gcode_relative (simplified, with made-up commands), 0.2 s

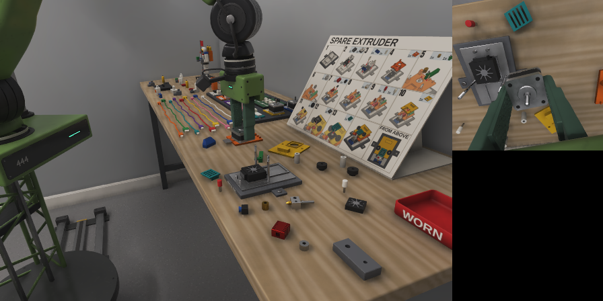R 743 -9 85, 0 2 -100, -61 80 1, 41. Base. Camera 846 -644 317, -21 90 -38, 98 20 -7

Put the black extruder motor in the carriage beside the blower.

G91 G1 X40.6 Y-17.9 Z11.8 A1.1 B0.1 C-3.5 S33.1
